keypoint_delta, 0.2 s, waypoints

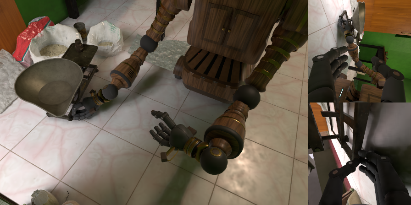R -372 938 678, -81 56 -18, 54 83 11, 0, tips 0 -8 144, 23 6 145, 0 6 147, -23 3 146. L 32 636 433, -68 22 70, -16 -98 15, 59, tips 0 39 145, 23 -38 146, 0 -37 147, -23 -38 146. Camera 967, 3 77 63, 100 -4 0

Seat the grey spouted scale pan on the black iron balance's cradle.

R469502488495496526495497523t500504498i500495500m500493498r500499500 L500501500498494500500503499t500500500i500500500m500499500r500500500
